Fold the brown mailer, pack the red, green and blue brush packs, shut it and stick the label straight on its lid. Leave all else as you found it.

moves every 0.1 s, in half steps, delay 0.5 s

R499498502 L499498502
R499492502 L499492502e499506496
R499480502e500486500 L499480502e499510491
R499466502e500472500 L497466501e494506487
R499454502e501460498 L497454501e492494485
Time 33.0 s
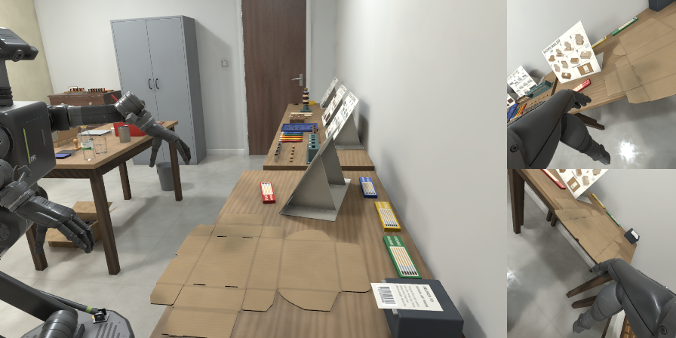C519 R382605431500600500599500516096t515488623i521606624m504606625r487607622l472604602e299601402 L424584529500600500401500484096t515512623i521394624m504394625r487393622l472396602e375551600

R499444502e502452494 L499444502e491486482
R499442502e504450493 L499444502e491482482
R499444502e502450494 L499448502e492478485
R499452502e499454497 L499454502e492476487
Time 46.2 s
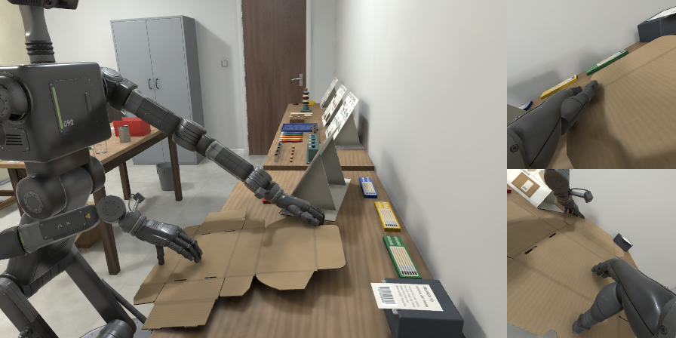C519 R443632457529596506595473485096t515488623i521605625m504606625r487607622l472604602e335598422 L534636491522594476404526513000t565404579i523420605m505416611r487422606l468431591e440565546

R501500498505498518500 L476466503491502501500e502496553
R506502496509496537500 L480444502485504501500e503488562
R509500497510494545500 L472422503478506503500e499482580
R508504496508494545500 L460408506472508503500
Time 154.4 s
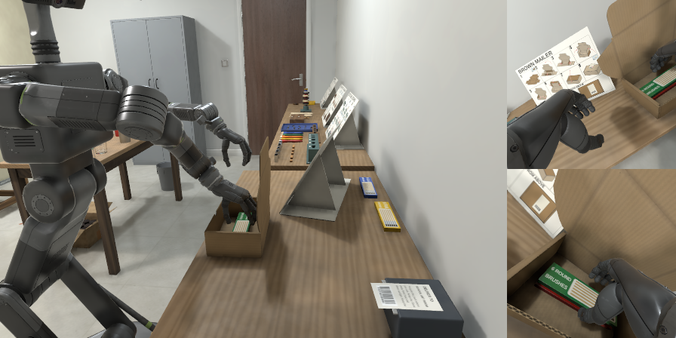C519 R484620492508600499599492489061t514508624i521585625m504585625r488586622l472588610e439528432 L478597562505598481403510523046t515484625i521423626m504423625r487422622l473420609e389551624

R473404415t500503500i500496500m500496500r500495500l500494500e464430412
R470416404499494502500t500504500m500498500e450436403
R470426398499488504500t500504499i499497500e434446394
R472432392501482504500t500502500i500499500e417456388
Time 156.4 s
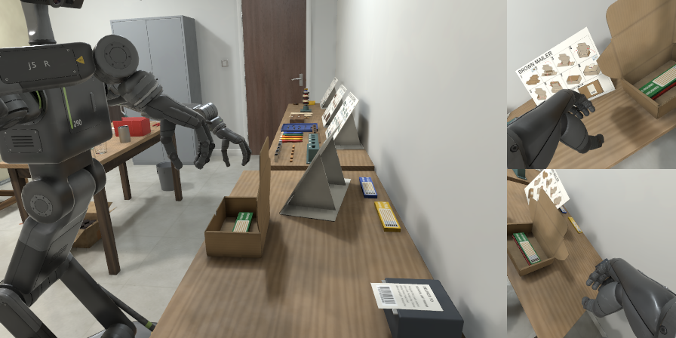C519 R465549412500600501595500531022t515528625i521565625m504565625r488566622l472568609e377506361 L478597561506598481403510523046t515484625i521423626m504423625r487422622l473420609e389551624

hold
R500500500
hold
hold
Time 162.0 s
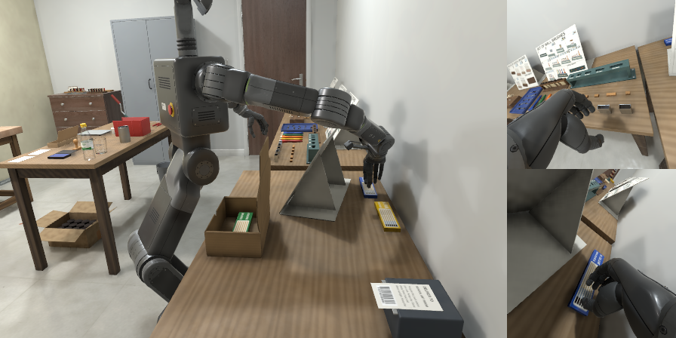C519 R603622561500600500518500598022t515528625i521565625m504565625r488566622l472568609e551539490 L501597682515598488408510462046t515484625i521423626m504423625r487422622l473420609e392551681

R499530497
R497524497
R487512487501502504500
R476504475501506509500
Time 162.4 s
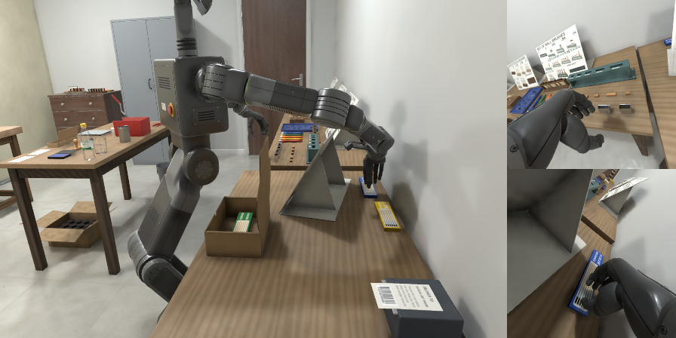C519 R603622561500600500519500598022t515528625i521565625m504565625r488566622l472568609e551539491 L501597682516598488408510462046t515484625i521423626m504423625r487422622l473420609e392551681

R468504469502508513500
R466502468504508514500
R467502466504508514500e490492465
R469502467502508513500
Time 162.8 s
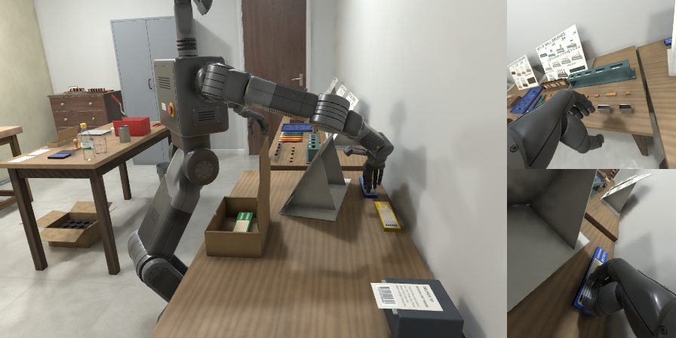C519 R603628561500600500519500598022t515528625i521565625m504565625r488566622l472568609e550543492 L501597682516598488408510462046t515484625i521423626m504423625r487422622l473420609e392551681

R478504478
hold
R495504496
hold
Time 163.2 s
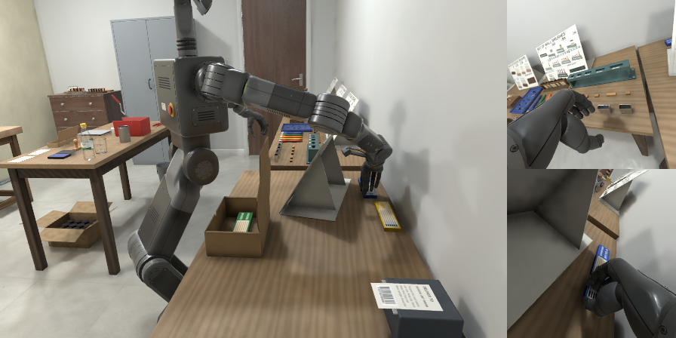C519 R598628556492600502524499597021t515529625i521565625m504565625r488566622l472568609e548542486 L501597682516598488408510462046t515484625i521423626m504423625r487422622l473420609e392551681

R497500497499500502500t500497500i500503500m500504501r500503500l500503500
R497486497t500491500i500508500m500511501r500509500l500508500
R497472497499502502500t500486500i500513500m501515501r500511500l500513500
R499472502494520506500t500483500i500516500m500518500r500512500l500516500
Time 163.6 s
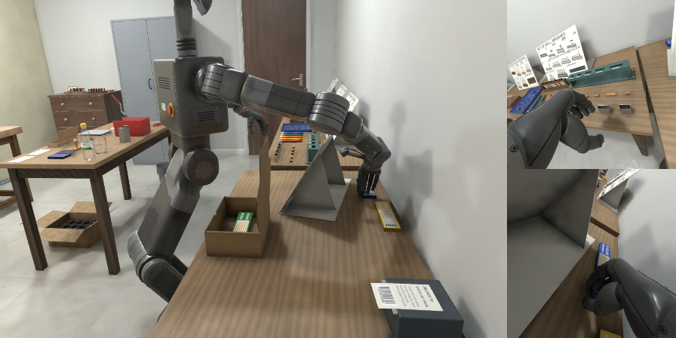C519 R594628552488599504527499596021t515529625i521565625m504565625r488566622l472568609e547541482 L501597682516598488408510462046t515484625i521423626m504423625r487422622l473420609e392551681

R500484506489538513500t500486500i500514500m500513500r500513500l500514500
R504492508486548517500r500511500e517458520
R504494508486550518500l501502500e520454530
R503492509486548517500l501500500
R502494507486548517500
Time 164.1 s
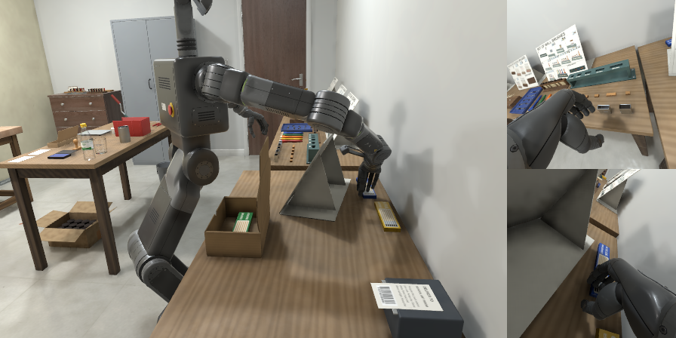C519 R593625552487599504528500596038t515521625i521573626m504575626r488573622l472576609e547539480 L501597682516598488408510462046t515484625i521423626m504423625r487422622l473420609e392551681

R503494505486550517500e510476527
R504494506489548515500e506492519
R510496509494540504500e501496509
R515498513501532492500e499498502
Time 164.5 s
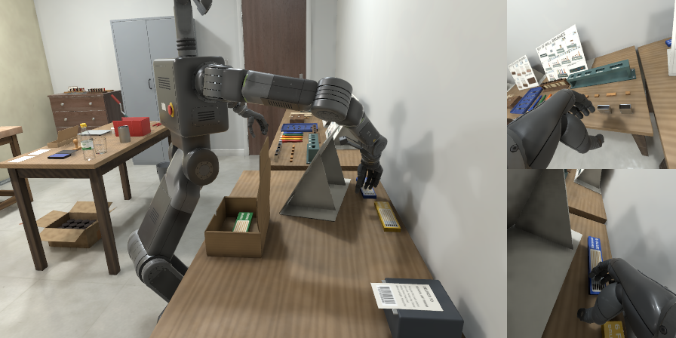C519 R594623553476597501555513582065t515507625i521586626m504587626r488587622l472590609e550531484 L501597682516598488408510462046t515484625i521423626m504423625r487422622l473420609e392551681

R516498516507528485500e499502497
R516500516508526484500e499508497
R516498516508526484500e500510500
R515498518507526485500
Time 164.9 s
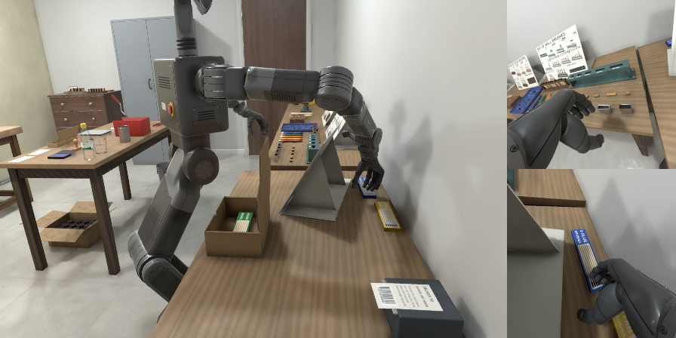C519 R594622555465594502578528556066t515506625i521587626m504588626r488588622l473590609e552526489 L501597682516598488408510462046t515484625i521423626m504423625r487422622l473420609e392551681

R515500518507524485500
R516500516505524485500
R515500513505522485500
R513498511506520487500
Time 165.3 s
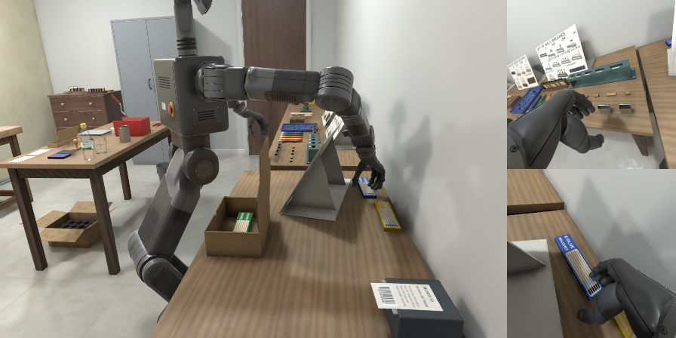C519 R598622558474596511590519539066t515506625i521587626m504588626r488588622l473590609e552526489 L501597682515598488408510462046t515484625i521423626m504423625r487422622l473420609e392551681

R508498507504512493500
hold
hold
hold
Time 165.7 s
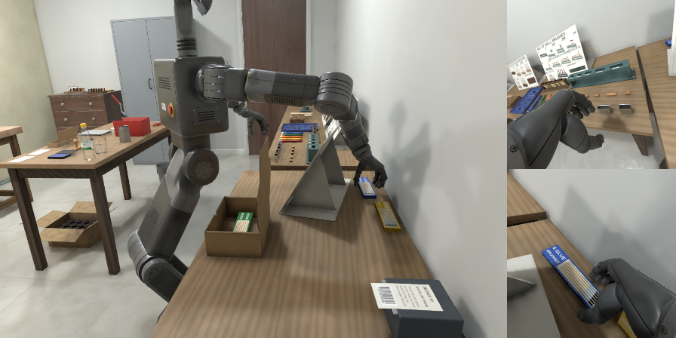C519 R602623562488597519597508522066t515506625i521587626m504588626r488588622l473590609e552530490 L501597682516598488408510462046t515484625i521423626m504423625r487422622l473420609e392551681

R499498497
hold
R497498495
hold
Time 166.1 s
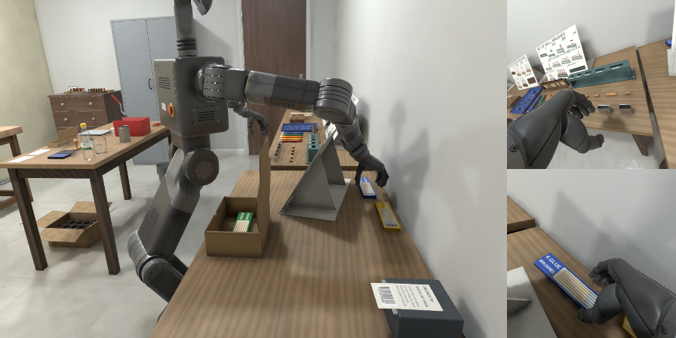C519 R604623564495597522599502513066t515506625i521587626m504588626r488588622l473590609e552533491 L501597682516598488408510462046t515484625i521423626m504423625r487422622l473420609e392551681

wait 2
R499516497500504500500
R501532496500506500500
R501538498500506500500
R500530500
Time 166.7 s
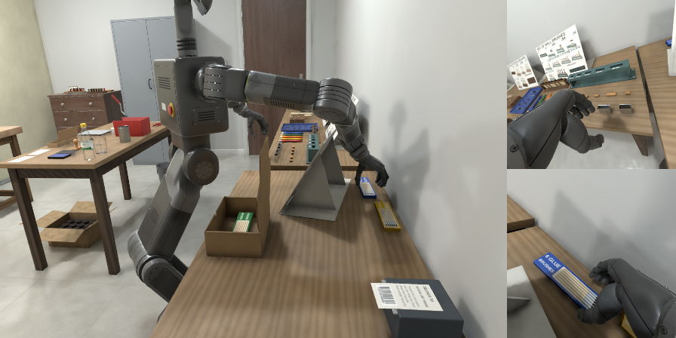C519 R604623564495597522599502513066t515506625i521587626m504588626r488588622l473590609e552533490 L501597682516598488408510462046t515484625i521423626m504423625r487422622l473420609e392551681

R498518499
hold
hold
Rt500502500i500498500m500497500r500498500l500499500
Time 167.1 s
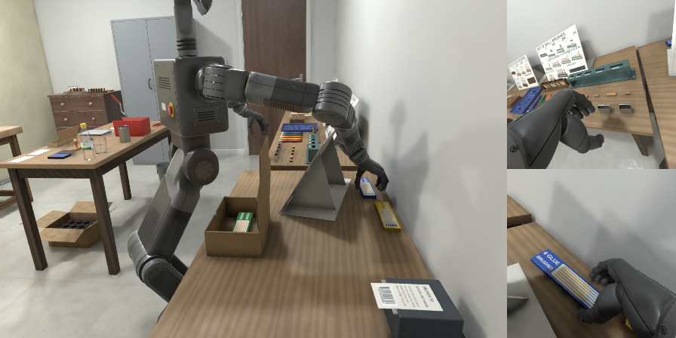C519 R604627563496597522599502511066t515506625i521587626m504588626r488588622l473590609e552536491 L501597682516598488408510462046t515484625i521423626m504423625r487422622l473420609e392551681

Rt500507500i500492500m500491500r500492500l500493500
Rt500511500i500488500m500488500r500489500l500489500
Rt500510500i500488500m500488500r500488500l499489500
Rt500510500i500495500m500495500r500495500l499496500
Rt500499500i500499500m500498500r500494500l500495500
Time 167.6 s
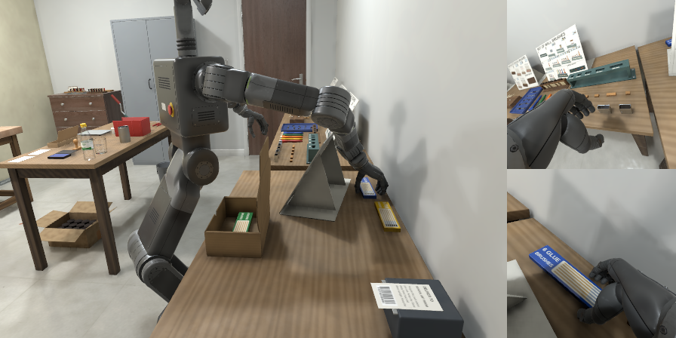C519 R604631564496597522600502510066t515506625i521587626m504588626r488588622l473590609e551539493 L501597682516598488408510462046t515484625i521423626m504423625r487422622l473420609e392551681

Rt501505499i499495499m500499499l500496500
Rt501513498i499491499m500497499r500497500
Rt501519497i499488498m500496499r500501500
Rt501518497r500501500
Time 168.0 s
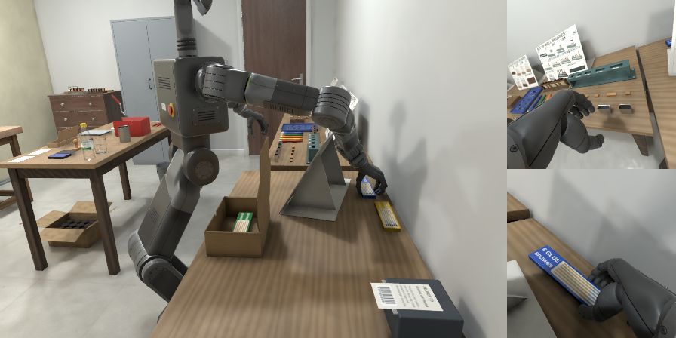C519 R604631564496597522600502510048t515514625i521577626m504576626r488577622l473578609e551539493 L501597682516598488408510462046t515484625i521423626m504423625r487422622l473420609e392551681

Rt501519497i500486498m500493499r500498500l500497500
Ri500485498r500497500
Rt501519496
hold
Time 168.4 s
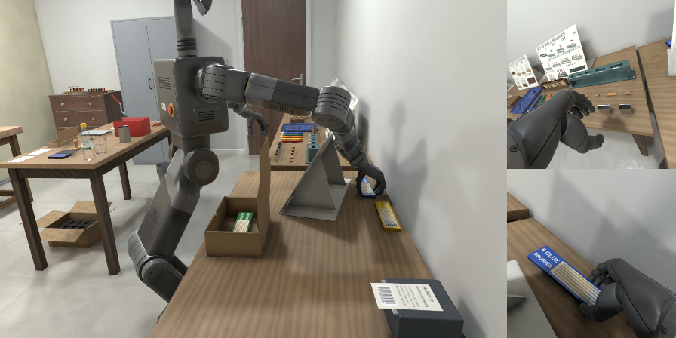C519 R604631564496597522600502510045t515516625i521577626m504574625r488572622l472573609e551539493 L501597682516598488408510462046t515484625i521423626m504423625r487422622l473420609e392551681

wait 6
R500498500
hold
hold
R500480494e502482494
R500456487e501466479
R499426479e498452461
R495406471e490446446
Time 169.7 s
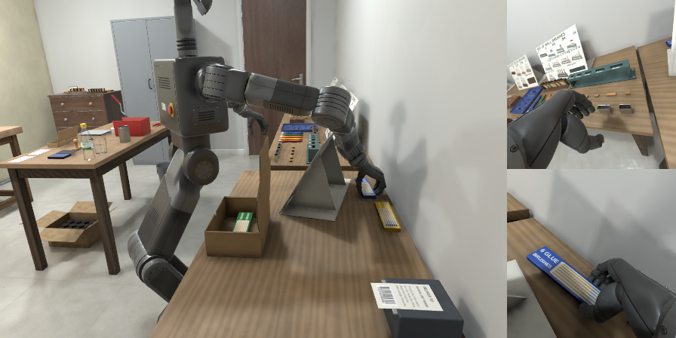C519 R604631564496597522600502510043t515516624i521576626m504573625r488570622l472570609e551539493 L501597682516598488408510462046t515484625i521423626m504423625r487422622l473420609e392551681

R492394466e485444443
R492390468e481442443
R489392469e480446447
R488388471500498500500t503520496
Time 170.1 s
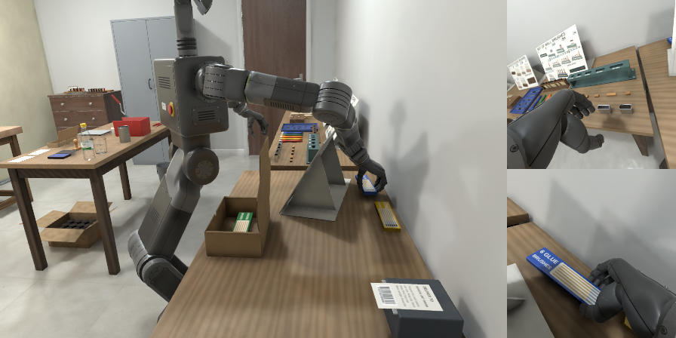C519 R604625562496597522600502510043t514516624i521576626m504573625r488570622l472570609e552535491 L501597682516598488408510462046t515484625i521423626m504423625r487422622l473420609e392551681

R484390472500496500500
R482386473500490500500
R476390475499480502500
R475394479499472502500e468474458
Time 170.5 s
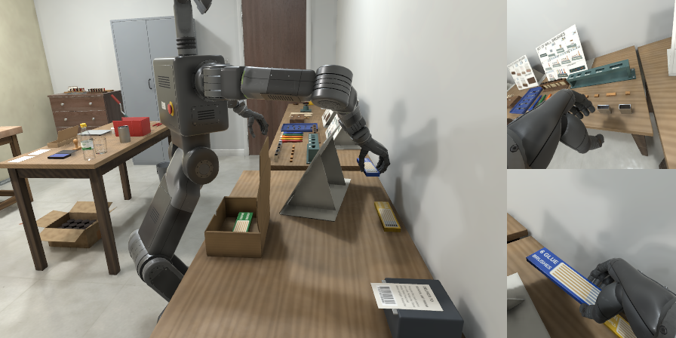C519 R603603556497597522600501510043t514516624i521576626m504573625r488570622l472570609e549524479 L501597682516598488408510462046t515484625i521423626m504423625r487422622l473420609e392551681

R470398484499470502500e468476462
R464402488500470500500e471482467
R455414496500470500500
R449420502500470500500
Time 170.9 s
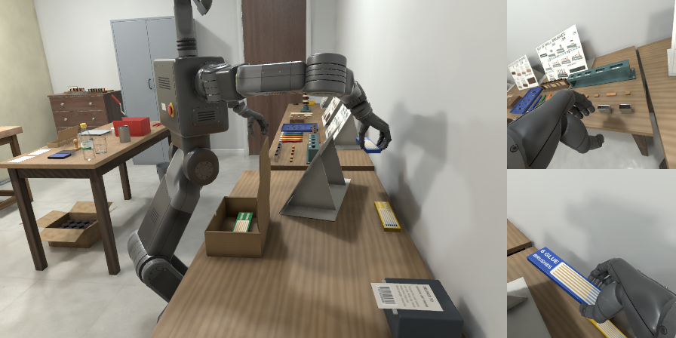C519 R600580550496597522599501515043t515516624i521576626m504573625r488570622l472570609e542515468 L501597682516598488408510462046t515484625i521423626m504423625r487422622l473420609e392551681

R440444510499474502500
R440460516499478502500
R460480512500486500500
hold
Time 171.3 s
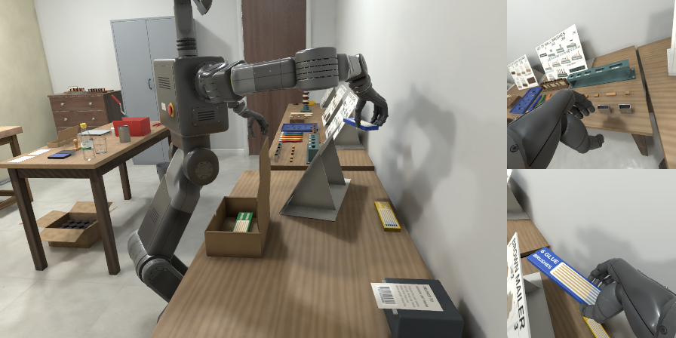C519 R592559546491597520593501536043t515516624i521576626m504573625r488570622l472570609e536511459 L501597682516598488408510462046t515484625i521423626m504423625r487422622l473420609e392551681

hold
R502500501501500503500
hold
R500498500
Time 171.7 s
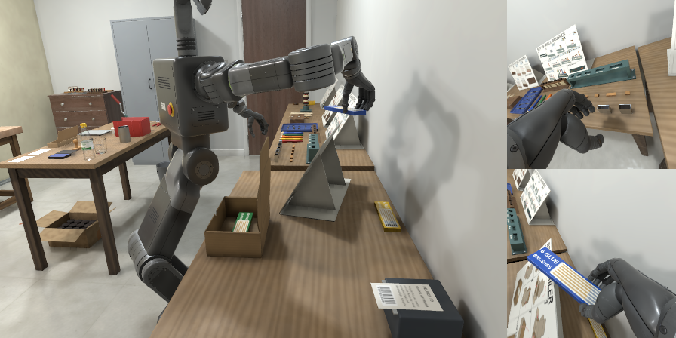C519 R580548549488598518586501552043t515516624i521576626m504573625r488570622l472570609e532510456 L501597682516598488408510462046t515484625i521423626m504423625r487422622l473420609e392551681

hold
hold
Rt501520497m500494498 B498499498
B492496493
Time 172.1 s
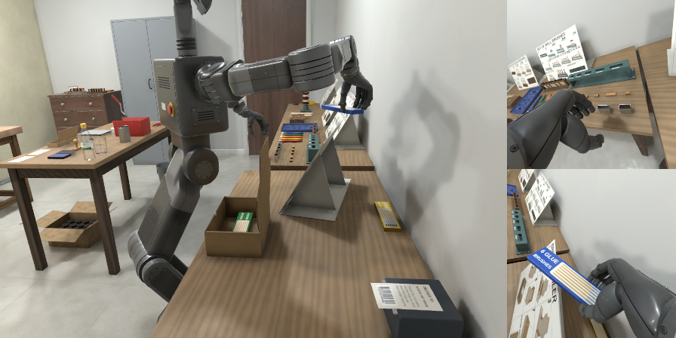C519 R580548549487597518585502553043t515516624i521576626m504573625r488570622l472570609e532510456 L501597682516598488408510462046t515484625i521423626m504423625r487422622l473420609e392551681

B484492485
B476488477
B467484469
B460481463
B454479458
